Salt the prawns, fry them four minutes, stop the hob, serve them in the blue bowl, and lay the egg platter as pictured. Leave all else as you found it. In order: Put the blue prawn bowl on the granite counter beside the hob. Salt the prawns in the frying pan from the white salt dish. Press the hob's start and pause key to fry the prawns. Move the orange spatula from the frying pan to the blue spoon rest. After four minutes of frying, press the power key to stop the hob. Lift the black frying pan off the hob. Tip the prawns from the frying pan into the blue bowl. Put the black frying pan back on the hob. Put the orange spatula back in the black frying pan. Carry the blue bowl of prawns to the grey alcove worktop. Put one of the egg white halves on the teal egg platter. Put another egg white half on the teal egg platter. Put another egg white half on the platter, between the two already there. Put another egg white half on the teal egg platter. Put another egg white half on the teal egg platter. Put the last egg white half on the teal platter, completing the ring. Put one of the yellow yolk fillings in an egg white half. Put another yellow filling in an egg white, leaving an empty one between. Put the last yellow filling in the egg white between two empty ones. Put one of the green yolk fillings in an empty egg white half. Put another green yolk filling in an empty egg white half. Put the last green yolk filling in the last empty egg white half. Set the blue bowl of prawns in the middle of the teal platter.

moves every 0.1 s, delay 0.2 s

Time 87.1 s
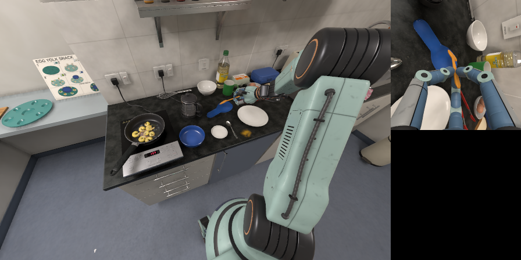C551 R561627410453564561549462578004t500489645i507504645m491505645e564529313 E480552

R512523485t500505498i494498497m505497497
R511524486t500501500i499500500m501499500
R509526488i500500501m501500500
R508528490t500501499
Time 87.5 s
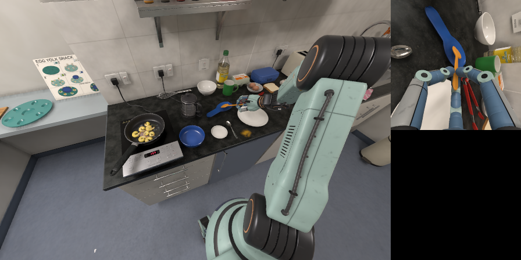C551 R567637405453564561549462578004t500489645i507504645m491505645e569533315 E480552

R506526493i499499500m502499499
R505524494
R503521496i499499499
R502518497t500503499m503499498
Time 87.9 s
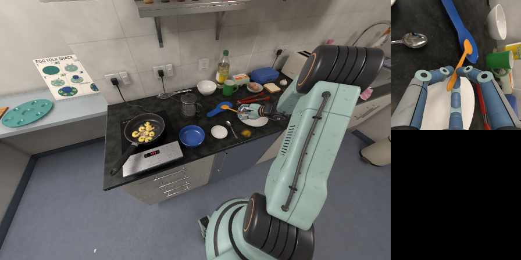C551 R571648400453564561549462578006t500488646i508505645m489506646e573538319 E480552

R501513498t500493499i509505499m495504498
R500508499t500491499i512507500m491504499
Rt500490500i513508501m488504501
R500501500t500496501i506504502m487503503
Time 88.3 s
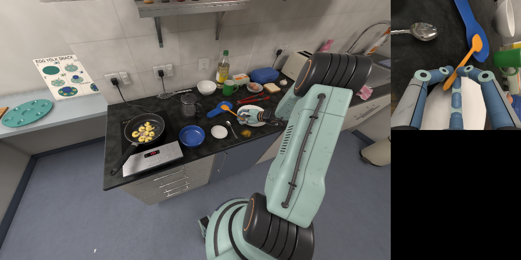C551 R572655399453564561549462578007t500487646i509505645m491507645e576542322 E480552

Rm487502503
Ri499499501m488501504
Rm489500504
Rm489499504
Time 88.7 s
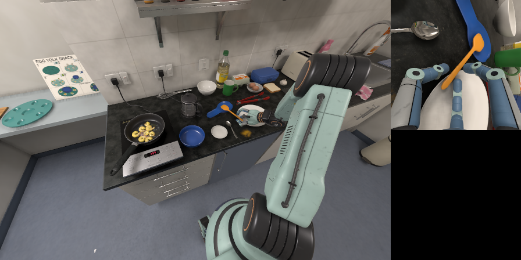C551 R572656399453564561549462578028t500477646i520512646m484513644e576543322 E480552

Rm489498503
Rm490498503
Rm491497503
hold
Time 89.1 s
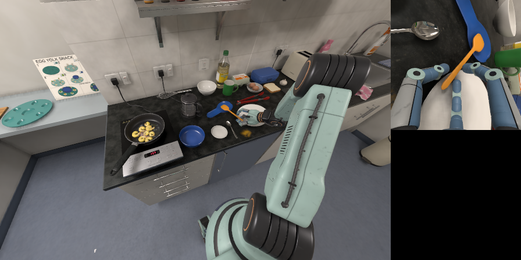C551 R572656399453564561549462578029t500478646i519511646m481513646e576543322 E480552

hold
hold
R501499499m493498502
R505485493m493497502
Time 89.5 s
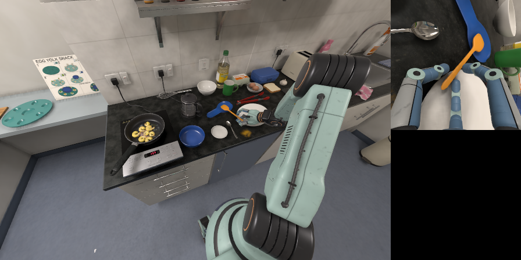C551 R572656399453564561549461578029t500478646i519511646m479512647e576543322 E480552

R510469486499499499500t500493500i506504500m487501501
R511459480500496497500t500481500i516510500m478509499
R510454476500492496500t500478500i519511500m486512498
R506453473499489494500m493510498
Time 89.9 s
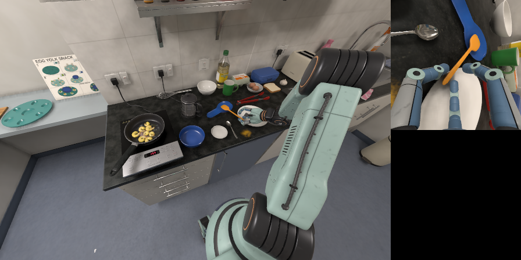C552 R573652397453564561549462578032t500477646i519511647m475510648e576537317 E480552

R502454471499486492500m500505499
R493461469499484491500
R483471468499484491500
R473481467500484491500
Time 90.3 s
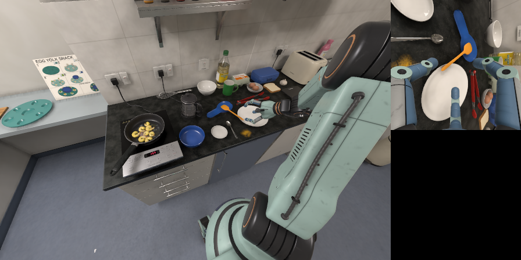C552 R577630384451569553532457585074t500455646i538522647m460522647e571524303 E480552

R466489467500484491500
R461495468499484491500
R457498467499484491500
R456499466499484491500
